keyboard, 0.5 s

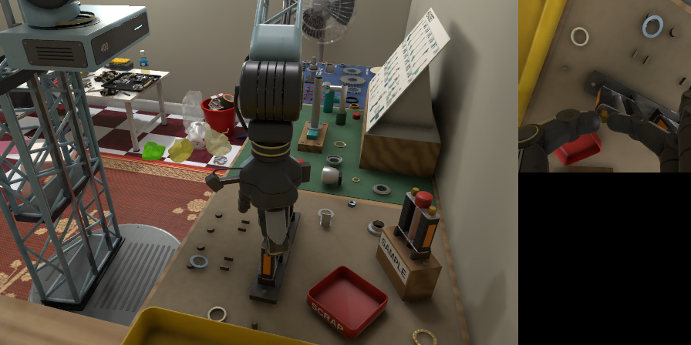R 19 475 522, 0 100 0, -18 0 98, 6, tips 0 -17 158, 30 105 172, 0 13 160, -30 95 176. Base. Camera 1359, 0 54 84, 100 0 0

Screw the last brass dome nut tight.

> a1 q39 z4 thumb 0 -6 3 index 0 -1 2 middle 0 9 3 ring 0 1 -1
